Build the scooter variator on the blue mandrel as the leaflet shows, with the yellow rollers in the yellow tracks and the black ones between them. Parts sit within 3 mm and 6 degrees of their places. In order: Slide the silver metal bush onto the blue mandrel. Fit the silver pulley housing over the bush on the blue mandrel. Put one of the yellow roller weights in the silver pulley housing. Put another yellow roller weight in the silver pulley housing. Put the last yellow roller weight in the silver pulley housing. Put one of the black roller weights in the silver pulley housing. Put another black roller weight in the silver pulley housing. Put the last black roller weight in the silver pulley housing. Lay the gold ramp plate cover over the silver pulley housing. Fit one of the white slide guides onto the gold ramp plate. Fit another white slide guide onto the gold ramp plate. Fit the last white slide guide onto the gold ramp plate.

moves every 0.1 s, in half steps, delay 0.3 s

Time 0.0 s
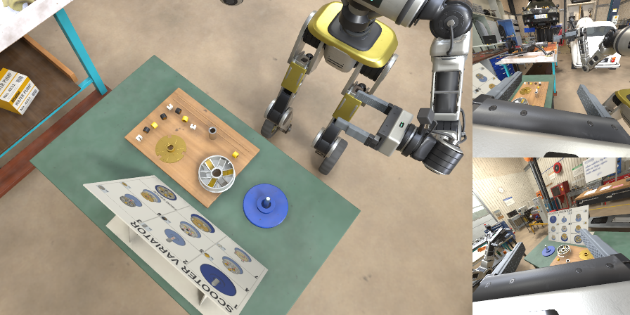C567 R484661429501507400401515500110e500726499 L564675356418507557557530577110e646720363

hold
B505500500
B518500502
B534500504
B546500505
B549500504
B545500504
B533500503
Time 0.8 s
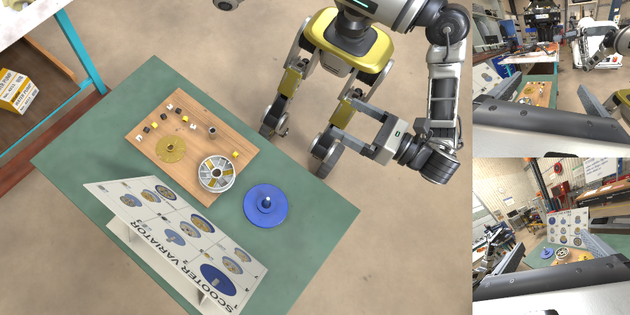C567 R477661418502507400401515499110e493726487 L558675346418507557556530578110e639720353

B517500502
hold
hold
hold
hold
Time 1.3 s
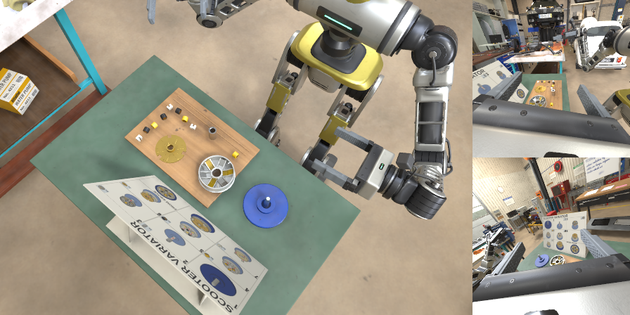C567 R468661404503508400401515498110e484726474 L550675332417507556555529578110e632720341

hold
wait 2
R502500497
R506498492500496503500
R509498487499492504500
R512496479501490506500
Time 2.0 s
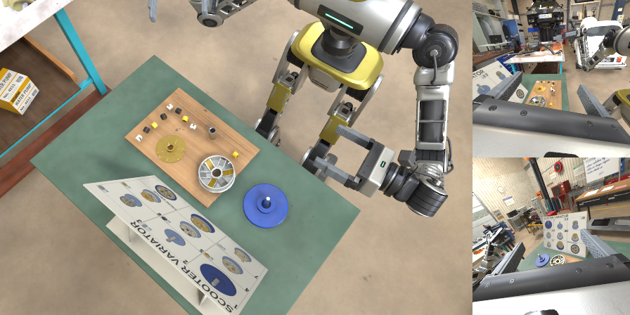C567 R469661405503507400401515498110e484726474 L550675333417507556555530578110e632720341

R517496473501488506500
R521498466501484508500e484486499
R526498462500480510500e480484501
R531500459502480511500e478482497
R534504455503478510500e475480494
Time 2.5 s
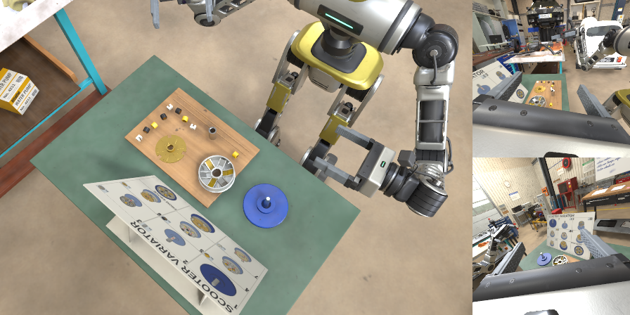C567 R473660399511508401401510490110e481724473 L550675333417507556555530578110e632720341

R538508453503478510500e473476496
R540514453505476511500e473474496
R542520451505476511500e473472496
R542528451505478511500e475470497
R540536453508478510500e474468499
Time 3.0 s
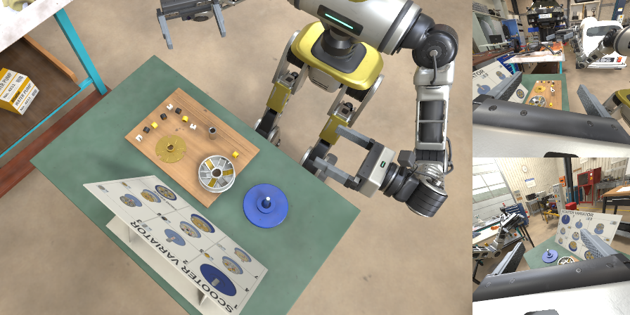C567 R482661387530513406405501469110e475718473 L550675333417507556555530578110e632720341

R538542456509480511500e476464500
R533550460510482510500e476464503
R530560465511484508500e478462504
R525566468511486508500e480464508
R518572474511488508500e481462509
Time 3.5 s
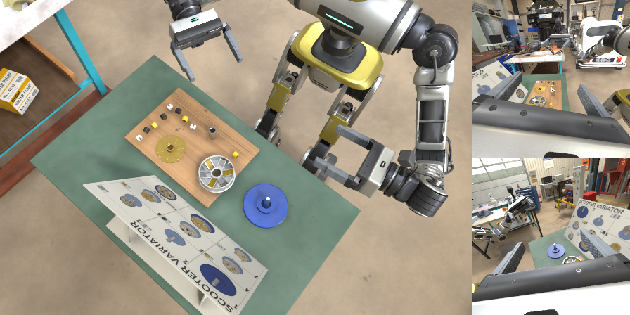C567 R493670374547524415413495450110e467709472 L550675333417507556555530578110e632720341

R511578481513492506500e483462510
R502582487514494508500e485464511
R496584492514496508500e488464511
R491584499514500508500e490464515
R485582507514502505500e492466514
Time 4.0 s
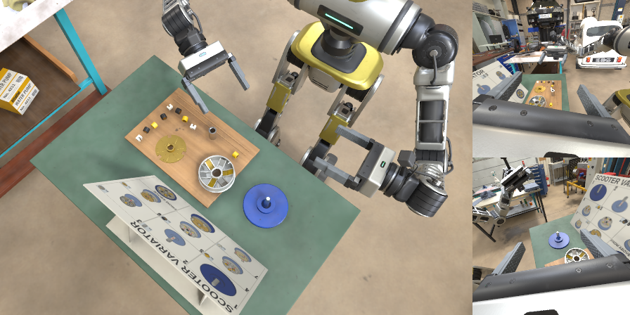C567 R498690367554537425420496440110e462699474 L550675333417507556555530578110e632720341

R481580513513502506500e494470515
R477576516513504506500e495472514
R476570520513504506500e497474515
R475564522511504508500e498476513
R477558523510504507500e498478513
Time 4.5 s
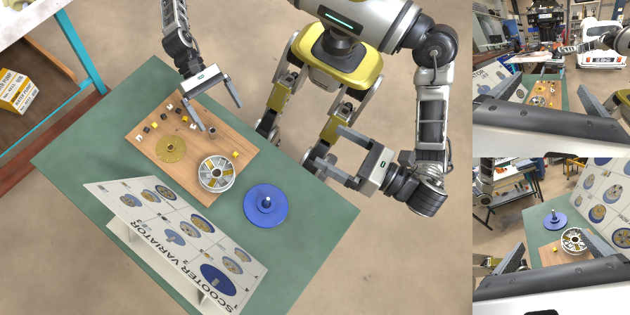C567 R494713368552549430420498440110e460690478 L550675333417507556555530578110e632720341

R478550521509506504500e499484512
R479542520508506503500e500488510
R485534519507504505500e501490508
R487524515e501492508
R493518510503500502500e499494504
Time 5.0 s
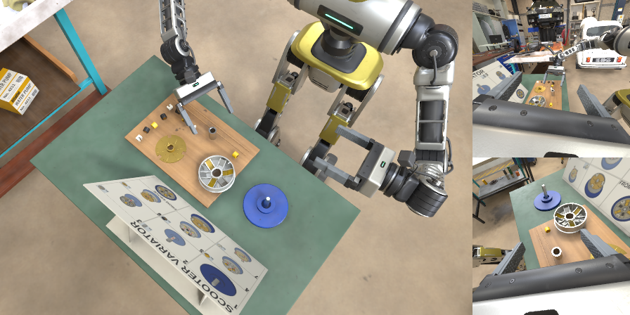C567 R488729374546558433417500444110e459685481 L550675333417507556555530578110e632720341

R497508505502500501500
hold
R500500500
hold
hold
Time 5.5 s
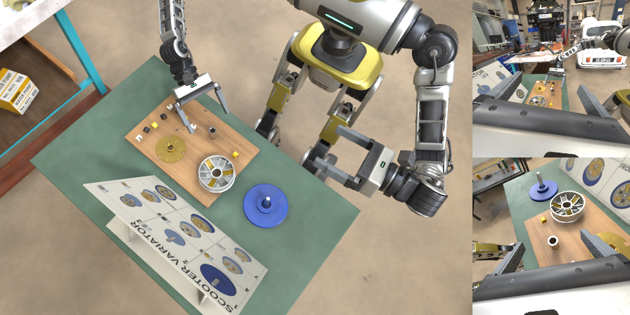C567 R485733376544561434417500445110e459683483 L550675333417507556555530578110e632720341

R503516495500500500460
R508532489500500500460
R510540485500500500460
R509542487500500500468
R507534490
R506524492
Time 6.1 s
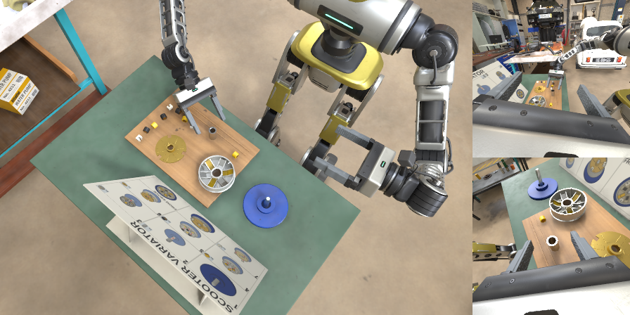C567 R486738375544561434417500445068e459685481 L550675333417507556555530578110e632720341

R502514497
hold
hold
R500500500500502500460
R500500500500502500460
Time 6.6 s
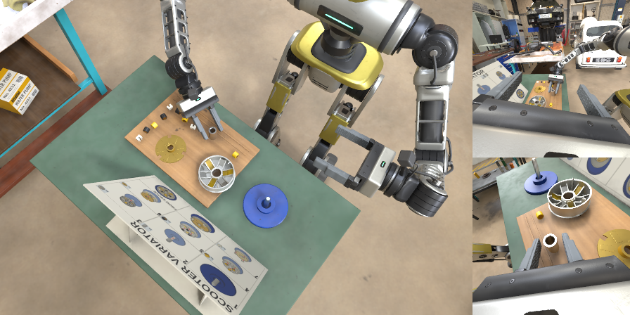C567 R488745373544561434417500444042e459690478 L550675333417507556555530578110e632720341

R500498500500500500476
hold
hold
hold
R500474500 L503500500
R502448497 L505500496
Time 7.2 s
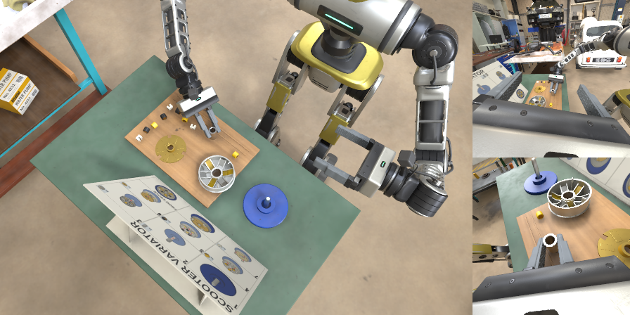C567 R488745373544561434416500445023e459690478 L550675333417507556555530578110e632720341

R513428482 L510500492
R528422461 L514500490
R545438439500502500500 L519500487
R558464421500504500500 L524500483
R564484413 L528500481
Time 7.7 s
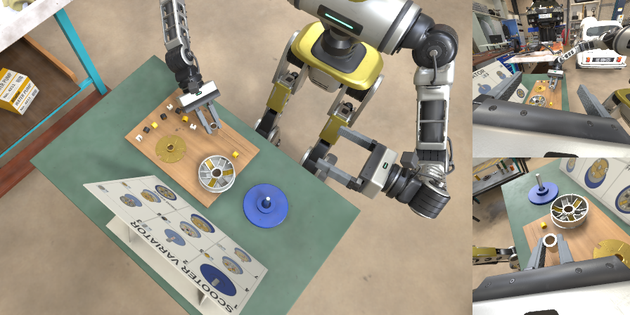C567 R490733370543561434416500445023e458687478 L552675332417507556555530578110e632720341

R564494413501504498500 L531500480
R564496413 L533500477
R565498411500504500500 L536500476
R565500411497506500500 L536500476
R564500415498506499500e536516403 L536500476
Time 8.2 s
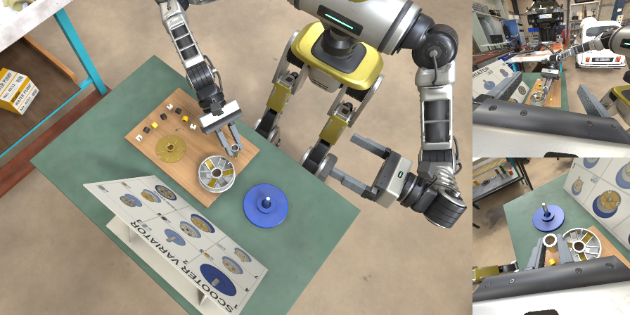C567 R505726348542561433415501447023e457694455 L559675327417507556555529578110e636718341

R556500424500504500500 L537500475
R548500436 L536500476
R534502455500502500500 L535500478
R521504471 L531500480
R510506485 L528498481
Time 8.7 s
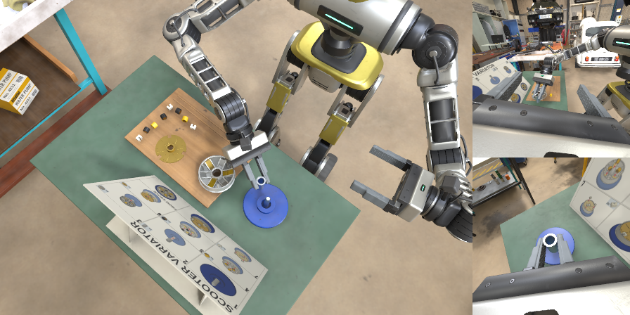C567 R521725325539561431413500451023e466699428 L569675320417507556555529578110e640716340

R505506493 L524500483
R502504497 L521500488
L517500490
L510500492
L506500495e510492500
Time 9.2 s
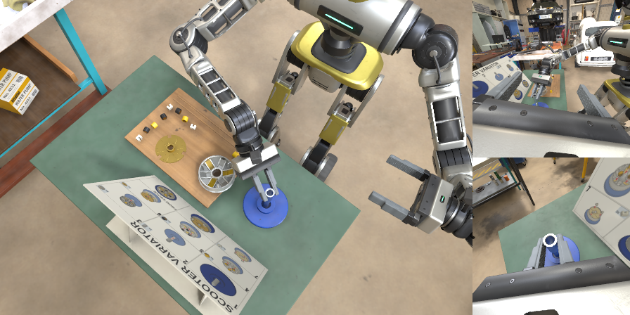C567 R526727319539561431413500451023e471701420 L577675315417507556555530578110e643713339

hold
hold
hold
R499508502
R500516503
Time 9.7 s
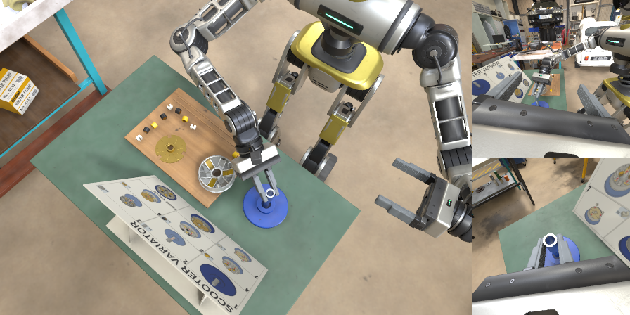C567 R526727319539561431413500451023e471701420 L579675314417507556555530578110e645711339

R499518502
R500518500
R500522500
R502526501
R500532500500502500500
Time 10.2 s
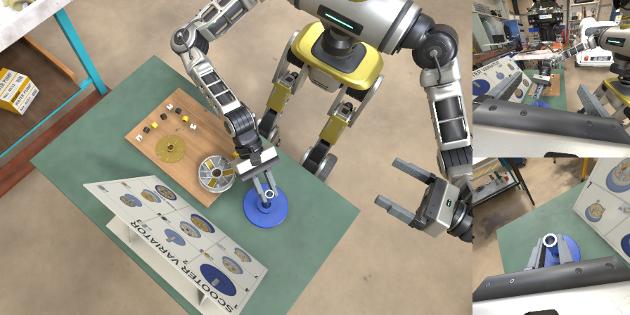C567 R526730319539561431413500451023e471702421 L579675314417507556555530578110e645712339

R500538500
R500540500
R500538500
R500532500
R499522502
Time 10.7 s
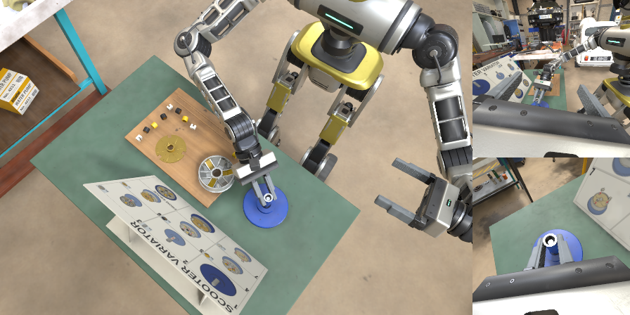C567 R526738319538561431412500452023e473706422 L579675314417507556555530578110e645712339

R499512502
hold
hold
hold
R500500500500500500517
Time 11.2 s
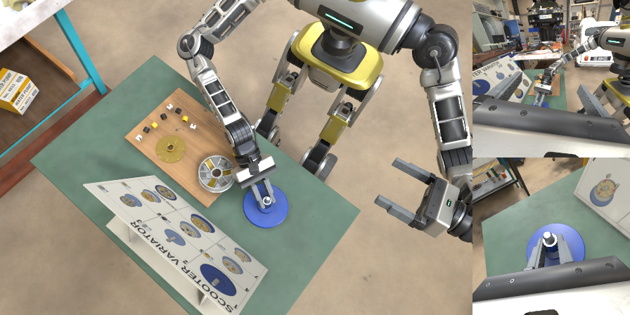C567 R526745319538561431412500452023e475709422 L579675314417507556555530578110e645712339

hold
hold
R500500500
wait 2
R495476507
R490450515
R473434528498500499500
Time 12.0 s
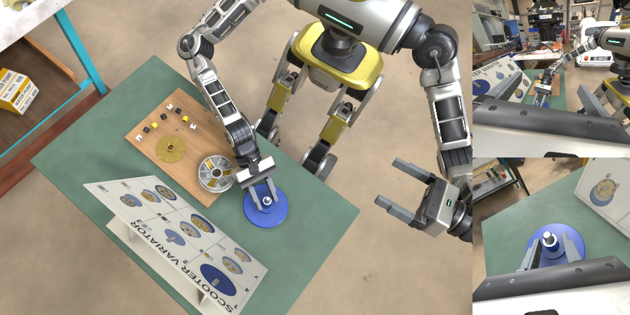C567 R526745319538561431412500452040e475709422 L579675314417507556555530578110e645712339

R452438540
R430466548497502498500e452470564
R414498552495502497500
R408514555495502497500
R409516553494502498540
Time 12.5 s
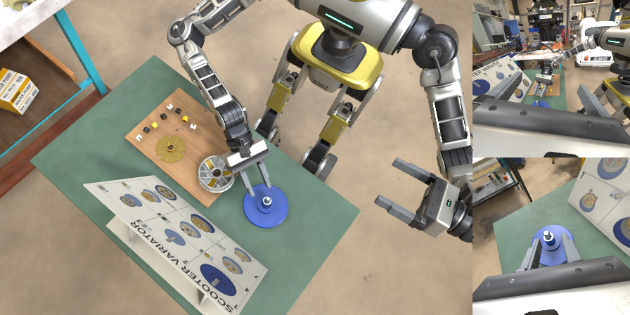C567 R518731326538560430412500452040e468704428 L579675314417507556555530578110e645712339

R419514546494502498540
R435512537497502498540
R456510525498502499530
R471506517
R484504509
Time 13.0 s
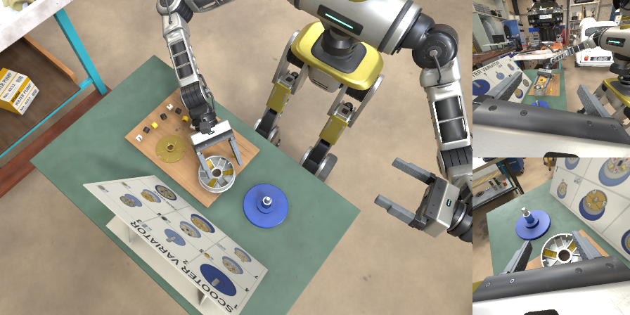C567 R495734340538555426411500454080e460699450 L579675314417507556555530578110e645712339

R491502506500500500500
R496502502
hold
hold
hold
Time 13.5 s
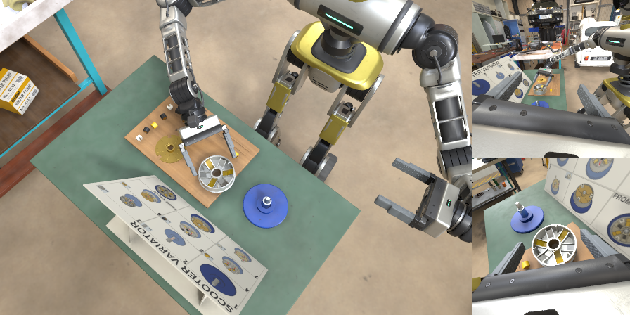C567 R489736344538555425411500455110e459698456 L579675314417507556555530578110e645712339

hold
R503514495
R505530489
R508540486
R508540486
R507532490
R505522493
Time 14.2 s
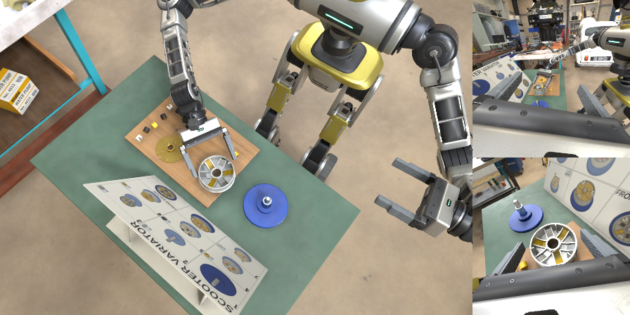C567 R490739343538555425411500455110e460700455 L579675314417507556555530578110e645712339

R502512497
hold
hold
R500500500500500500460
R500500500500500500460
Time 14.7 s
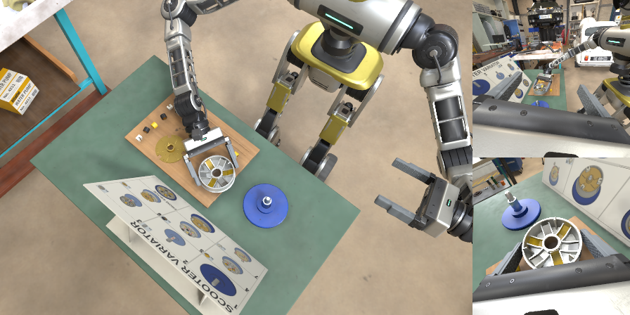C567 R491746340538555425411500455110e462703452 L579675314417507556555530578110e645712339

R500500500500500500460
R500500500500500500490
R500500500500500500490
R500500500500500500490
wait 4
R500476500
R502448497
R516422487498498499500
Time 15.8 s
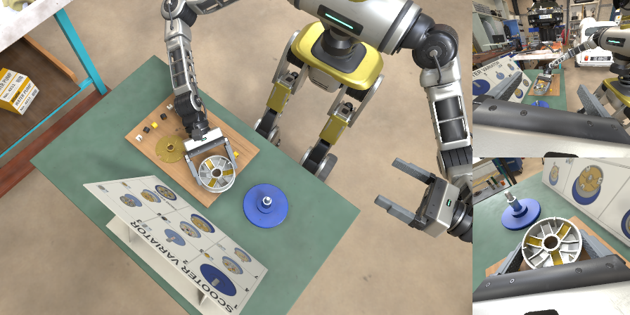C567 R491747340538555425411500455101e462704452 L579675314417507556555530578110e645712339

R538416478498492499500
R565434463500486500500e499482446
R585462452500484500500e510492426
R594482446498484499500
R591490447498482499500
